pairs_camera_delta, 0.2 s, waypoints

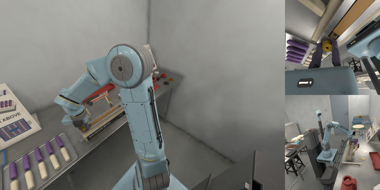R -299 169 545, 0 78 63, 99 -7 9, 25. Base. Camera 550, 0 -78 -62

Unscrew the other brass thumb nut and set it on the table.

position x=+0 y=+2 z=+1 rotation rx=+0.0 ry=-2.4 rz=-2.4 grip=+10 | base forward=+0 left=+1 turn_left=+0.0
